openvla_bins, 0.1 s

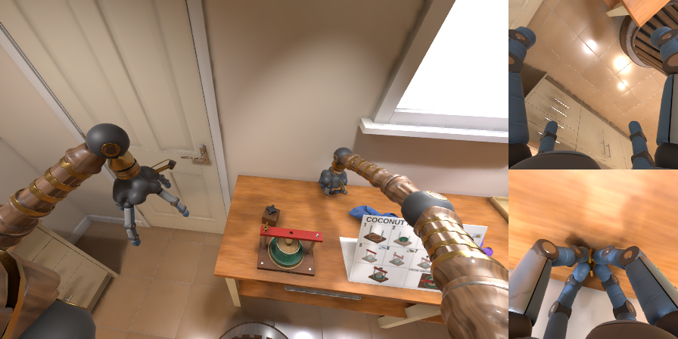R 424 121 1110, 5 65 76, -81 -42 41, 15, tips 0 -20 176, 13 0 177, 1 15 177, -18 -3 178. L -337 134 651, 0 71 71, 99 8 -8, 195, tips 0 110 179, 110 0 179, 0 -110 179, -110 0 179. Base. Camera 1750, 0 -71 -71

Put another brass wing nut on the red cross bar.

128 123 124 128 128 128 2 128 128 128 128 128 128 128 128 128 128 129 128 128 128 128 128 128 128 255 128 128 128 128 128 128 128 128 128 128 128 128 128 128 128
